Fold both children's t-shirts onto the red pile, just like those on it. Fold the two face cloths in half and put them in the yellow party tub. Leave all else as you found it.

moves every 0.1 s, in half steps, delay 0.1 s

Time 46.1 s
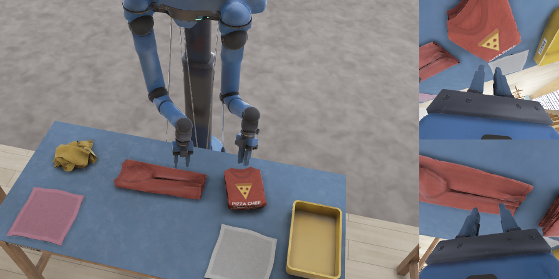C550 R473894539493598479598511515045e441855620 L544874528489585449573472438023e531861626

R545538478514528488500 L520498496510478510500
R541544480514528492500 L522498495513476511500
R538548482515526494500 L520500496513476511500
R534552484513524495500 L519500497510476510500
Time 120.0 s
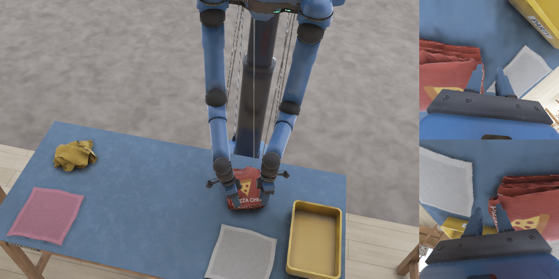C550 R537897490532592477490527596031e512819579 L567897492493596472510473404031e599838583

R500452484489502501500 L501452486490500503500
R499456494490502503500 L502454492492500502500
R496462500491504505500 L505460497494500501500
R491468505494506506500 L509468500496500500500
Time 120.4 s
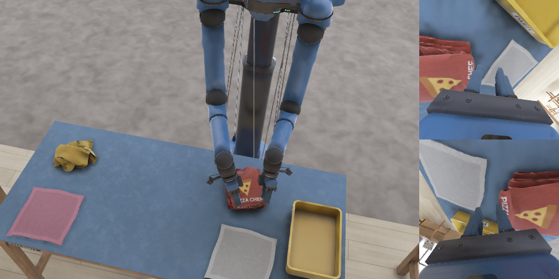C550 R537887487529591469491535593031e512823583 L567887489492593465511466407031e599839584

R486470508494506506500 L509472500496500500500
R481472511494506506500 L509472500
R472474515494506506500 L510472501496500502500
R467474518494506506500 L513474502
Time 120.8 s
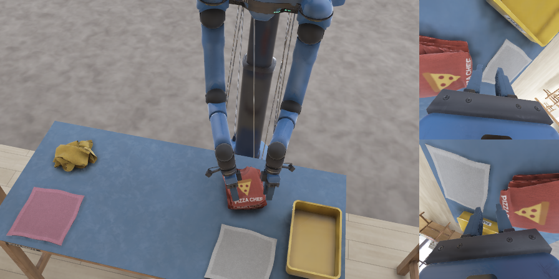C550 R533880489524590463493539592031e512828589 L569880489491592462511463408031e600839585

R461476524494506506500 L515476507497500499500
R456478528494508506500 L515478510496500500500
R450484534495508507500 L516482512
R448486538495506507500 L518484513496500502500
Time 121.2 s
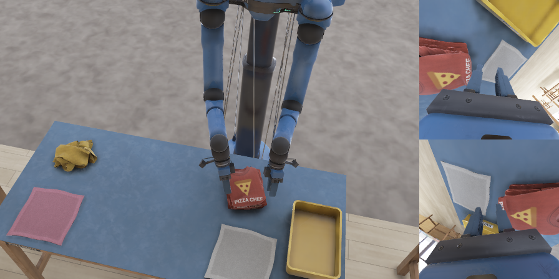C550 R524875494517589458497543590031e510833597 L572875491491591460511461409031e602840588

R447490540494506506500 L519488514
R448494542496506505500 L519494517497500499500
R457496535497504504500 L514496513497500499500
R471498525497502504500 L510498510
